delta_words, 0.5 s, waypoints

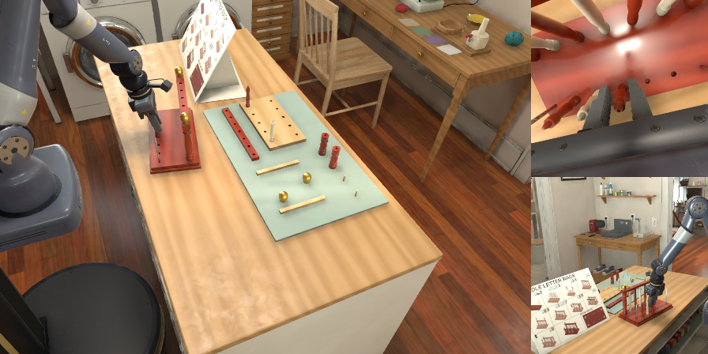R -298 820 1025, 23 97 5, 21 0 -98, 25. Base. Camera 891, 3 71 70, 100 -4 0

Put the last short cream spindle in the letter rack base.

R up 42 B500500500
